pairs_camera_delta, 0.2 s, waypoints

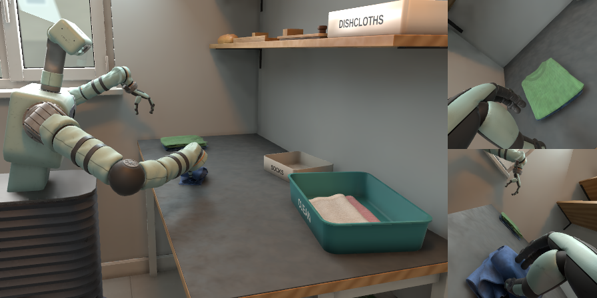R -120 78 1462, -3 70 71, -5 -71 70, 26, tips 13 20 105, 18 59 105, 3 59 105. L -382 -178 1937, 0 97 24, -89 11 -45, 56, tips 12 -5 105, 18 -74 105, 4 -74 105. Base. Camera 1272, 0 -97 -24

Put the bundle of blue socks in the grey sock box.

R: position x=+0 y=+4 z=-15 grip=-1 thumb thumb_x=+0 thumb_y=+1 thumb_z=+0 index index_x=-1 index_y=+1 index_z=+0 middle middle_x=+0 middle_y=+0 middle_z=+0 | L: position x=+0 y=+0 z=+1 grip=+1 thumb thumb_x=+0 thumb_y=+0 thumb_z=+0 index index_x=+0 index_y=+0 index_z=+0 middle middle_x=+0 middle_y=+0 middle_z=+0 | base forward=+0 left=+1 turn_left=+0.0
